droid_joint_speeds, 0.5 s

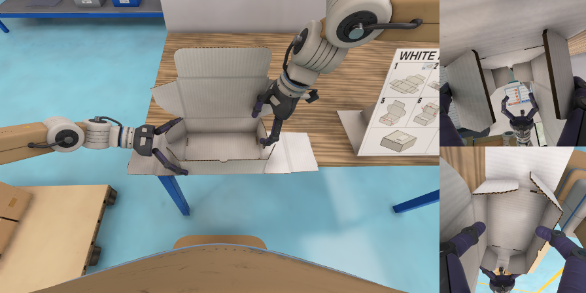R joints 106 21 -106 98 -62 12 -19, 413 -104 124, 5 24 -97, -99 -14 -9, 69, tips 0 -47 146, 0 39 142. L joints 62 46 -97 87 -12 31 -51, 409 99 45, 9 -93 -37, 98 3 17, 126, tips 0 83 139, 0 -84 139. Torso joints 481. Base. Head 0 57. Camera 93 1 536, 54 0 -84, 0 -100 0

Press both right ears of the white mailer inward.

[-0.26, 0.72, 0.00, -0.02, 0.32, 0.28, -0.43, 0.71, 0.000, 0.028, 0.000, 0.000, -0.039, -0.011, 0.00, 0.00, 0.00, 0.00, 0.00, 0.00, 0.00, 0.00, 0.000, 0.000, 0.000, 0.000, 0.000, 0.000, 0.000, 0.000, 0.000, 0.000, 0.00, 0.00]
